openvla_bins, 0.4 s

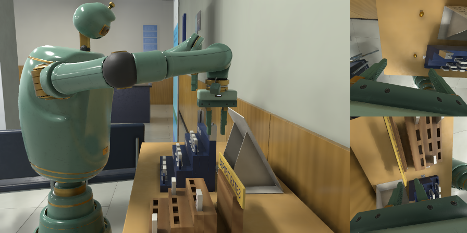R 121 42 939, 0 98 18, -100 0 -4, 30. L 93 -139 1503, -1 99 17, -13 17 -98, 110. Base. Camera 441, 1 -99 -17

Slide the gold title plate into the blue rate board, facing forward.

145 166 74 128 128 128 69 128 128 128 128 128 128 255 128 128 128
